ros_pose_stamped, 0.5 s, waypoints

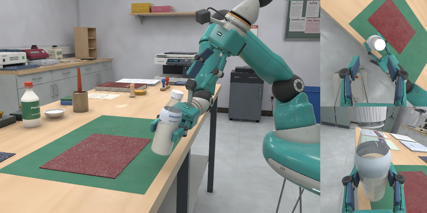R 625 -111 106, 86 49 -15, 52 -82 26, 52. L 557 -65 240, 42 -32 -85, -10 -95 31, 60. Camera 987 511 334, -48 -85 -22, -87 49 1
right_pose: {position: {x: 0.6248, y: -0.1113, z: 0.1056}, orientation: {x: -0.700, y: -0.290, z: -0.647, w: 0.085}}
right_gripper: {position: 0.0518}
left_pose: {position: {x: 0.5568, y: -0.0646, z: 0.2405}, orientation: {x: 0.961, y: -0.013, z: 0.222, w: 0.163}}
left_gripper: {position: 0.0600}

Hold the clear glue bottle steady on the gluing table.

right_pose: {position: {x: 0.6311, y: -0.1074, z: 0.1054}, orientation: {x: -0.700, y: -0.290, z: -0.647, w: 0.086}}
right_gripper: {position: 0.0484}
left_pose: {position: {x: 0.5566, y: -0.0646, z: 0.2409}, orientation: {x: 0.961, y: -0.012, z: 0.222, w: 0.164}}
